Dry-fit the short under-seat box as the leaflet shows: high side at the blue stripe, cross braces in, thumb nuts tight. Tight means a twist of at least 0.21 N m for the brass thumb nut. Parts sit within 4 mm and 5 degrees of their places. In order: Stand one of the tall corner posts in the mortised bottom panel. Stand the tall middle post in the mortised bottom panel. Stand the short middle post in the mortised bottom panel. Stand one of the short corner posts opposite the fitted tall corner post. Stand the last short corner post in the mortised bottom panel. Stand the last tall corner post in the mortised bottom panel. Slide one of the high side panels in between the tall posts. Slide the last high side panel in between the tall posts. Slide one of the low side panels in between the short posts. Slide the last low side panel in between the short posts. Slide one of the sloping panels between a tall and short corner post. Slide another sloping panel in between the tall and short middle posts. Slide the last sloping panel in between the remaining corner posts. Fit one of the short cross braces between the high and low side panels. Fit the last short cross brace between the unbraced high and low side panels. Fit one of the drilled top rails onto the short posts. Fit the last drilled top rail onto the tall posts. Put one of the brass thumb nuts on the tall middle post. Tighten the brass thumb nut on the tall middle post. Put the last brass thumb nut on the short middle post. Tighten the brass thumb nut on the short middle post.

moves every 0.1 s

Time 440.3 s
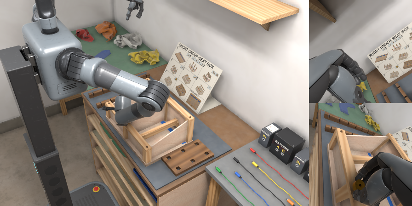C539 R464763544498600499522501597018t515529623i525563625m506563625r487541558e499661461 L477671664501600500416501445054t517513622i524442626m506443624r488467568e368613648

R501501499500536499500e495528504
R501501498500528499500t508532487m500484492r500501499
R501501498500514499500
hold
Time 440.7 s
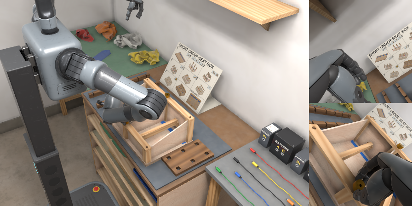C539 R464763544499600500558501582018t514529623i525563625m506563625r487542557e498669461 L477671664501600500416501445054t517513622i524442626m506443624r488467568e368613647

hold
hold
R501501499499503499500
R502501499499506499500
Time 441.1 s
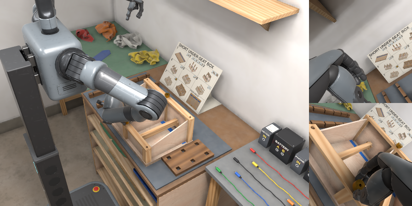C539 R464763544499600500560501580018t515529623i525563625m506563624r486542557e498670462 L477671664501600500416501445054t517513622i524442626m506443624r488467568e368613647

R502501499500508500500
R501501498500508500500
R501501498500508500500
R502501498500507500500t509532487
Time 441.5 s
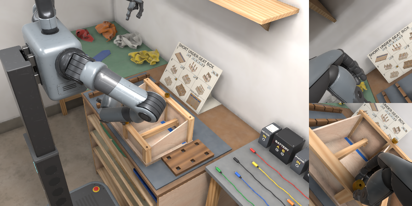C539 R464763544499600500568501573018t514529623i525563625m506563624r486542557e497673462 L477671664501600500416501445054t517513622i524442626m506443624r488467568e368613647

R501501498500507499500
R501501498499508499500e500506505
R502501498499508500500
R502501498500508500500
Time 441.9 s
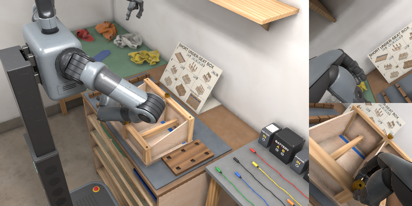C539 R464763544499600500576501565018t515529623i525563625m506563624r486542557e496676464 L477671664501600500416501445054t517513622i524442626m506443624r488467568e368613648

R501501498500508499500
R501501498500508499500
R502501498500508500500t510533486
R502501498499508500500
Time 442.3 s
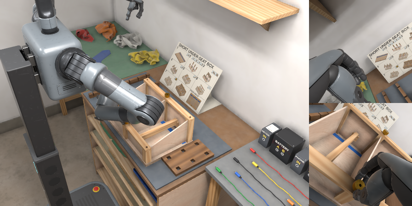C539 R464763544499600500583500556018t515529623i525563625m506563624r486542557e495679464 L477671664501600500416501445054t517513622i524442626m506443624r488467568e368613648

R502501498499508500500
R502501498500508500500
R502501498500508499500
R501501498499509499500e499508506
